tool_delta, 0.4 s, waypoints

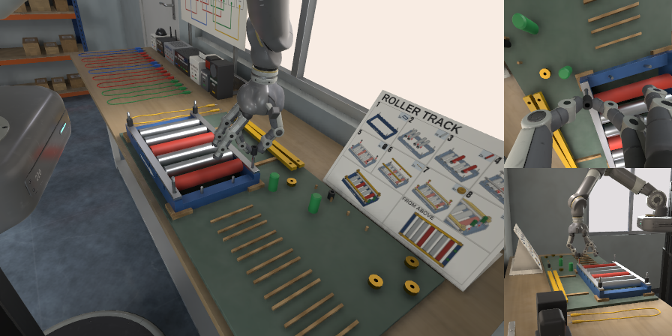R 38 409 671, -4 100 -1, -97 -4 -23, 11, tips 0 -20 175, 30 100 175, 0 15 178, -30 95 176. Base. Camera 1363, 5 58 81, 100 -8 0

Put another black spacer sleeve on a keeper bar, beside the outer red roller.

R500499510500500500489t500511496i500500500m500484494r500500500 B500500500
